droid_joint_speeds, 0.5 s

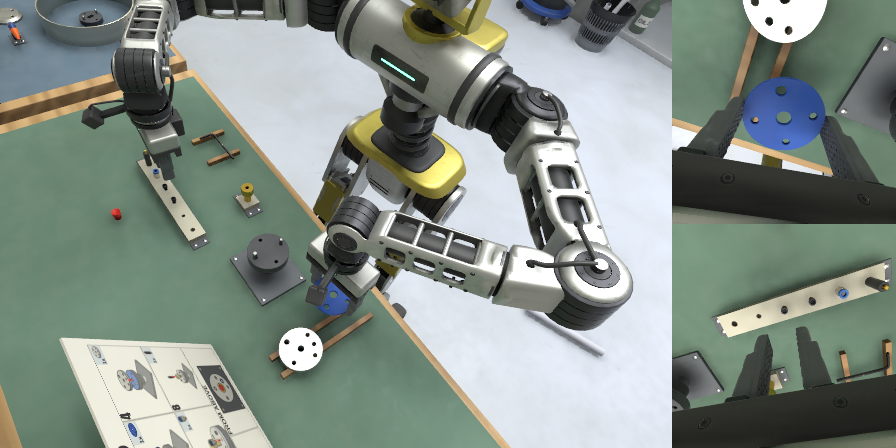R joints 80 51 -76 102 -95 97 -114, 449 -233 123, 0 0 -100, -27 -96 0, 24. L joints 92 43 -101 115 -92 81 -109, 387 147 75, 0 0 -100, -2 -100 0, 74. Torso joints 431. Base. Camera 699 308 756, -50 -31 -81, -67 73 14

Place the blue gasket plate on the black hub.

[0.00, 0.00, 0.00, 0.00, 0.00, 0.01, 0.00, 0.78, 0.10, -0.63, 0.20, -0.41, 0.23, 0.17, -0.38, 0.42, -0.002, 0.000, 0.000, 0.000]
